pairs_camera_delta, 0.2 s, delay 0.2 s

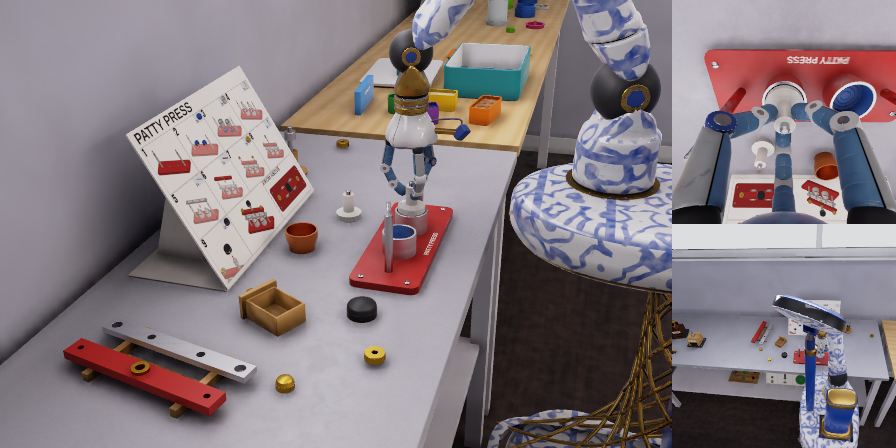R 138 -64 1403, 5 90 44, -74 33 -58, 17, tips 0 -16 146, 15 8 146, -15 8 146. Base. Camera 669, -3 -89 -45

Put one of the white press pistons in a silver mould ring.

position x=+0 y=+18 z=+9 rotation rx=+0.0 ry=+0.0 rz=+0.1 grip=-15 thumb thumb_x=+0 thumb_y=+7 thumb_z=-3 index index_x=-8 index_y=-5 index_z=-4 middle middle_x=+6 middle_y=-4 middle_z=-3
